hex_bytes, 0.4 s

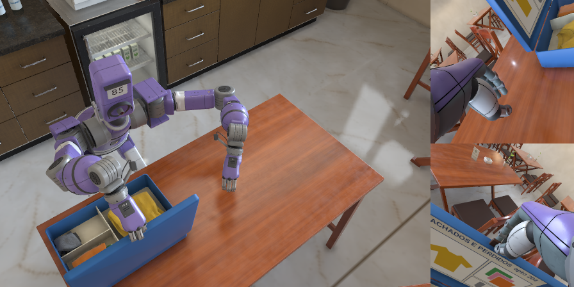R -194 1063 547, 0 100 0, 61 0 -79, 1, tips 15 37 124, 21 53 126, 5 54 125, -12 54 122. L 90 1312 884, -1 100 -9, 14 9 99, 22, tips 15 -28 124, 21 -65 125, 4 -66 125, -13 -66 121. Base. Camera 1486, 3 77 64, 100 -3 0

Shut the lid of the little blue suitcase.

8026787BA7287E97FEFF1800800800800800800800800800800800800800800800800800800C34800800800800800800800800800800800800800800800
